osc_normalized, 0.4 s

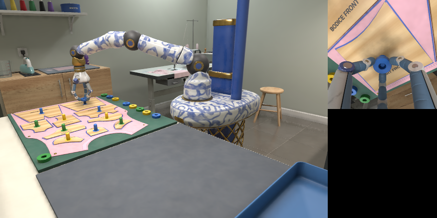R 465 -488 57, -1 0 -100, 39 -92 0, 35, tips 0 -26 146, 23 13 147, -22 13 146. Base. Camera 910 747 386, -61 -73 -32, -76 65 -3

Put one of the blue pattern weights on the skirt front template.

[0.001, -0.004, -0.117, 0.000, 0.000, 0.000, 0.70, 0.000, -0.063, 0.025, 0.074, 0.047, 0.043, -0.072, 0.036, 0.041, 0.000, 0.000, 0.000]
